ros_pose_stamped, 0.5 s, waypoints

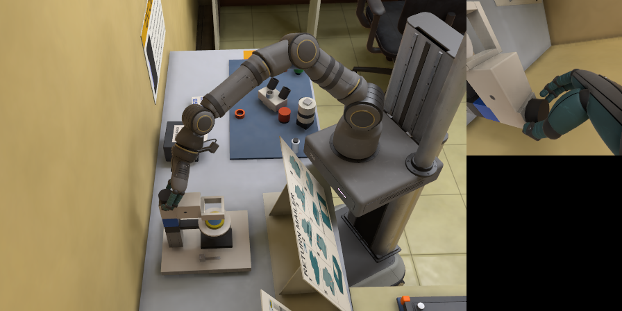R 650 -4 246, 46 -24 -85, 43 90 -2, 47, tips 13 10 104, 17 69 105, 4 69 105. Base. Camera 792 702 1225, -27 -59 -76, -89 45 -3
pose: {position: {x: 0.6498, y: -0.0035, z: 0.2462}, orientation: {x: 0.208, y: 0.939, z: -0.071, w: 0.263}}
gripper: {position: 0.0468}
thumb: {thumb_x: 0.0133, thumb_y: 0.0096, thumb_z: 0.1041}
index: {index_x: 0.0171, index_y: 0.0693, index_z: 0.1050}
middle: {middle_x: 0.0036, middle_y: 0.0685, middle_z: 0.1052}
base: {forward: 0.0000, left: 0.0000, turn_left: 0.000}

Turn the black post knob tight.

pose: {position: {x: 0.6513, y: -0.0084, z: 0.2495}, orientation: {x: -0.100, y: 0.956, z: 0.028, w: 0.273}}
gripper: {position: 0.0376}
thumb: {thumb_x: 0.0123, thumb_y: 0.0146, thumb_z: 0.1041}
index: {index_x: 0.0181, index_y: 0.0643, index_z: 0.1050}
middle: {middle_x: 0.0036, middle_y: 0.0635, middle_z: 0.1052}
base: {forward: -0.0002, left: 0.0000, turn_left: 0.000}
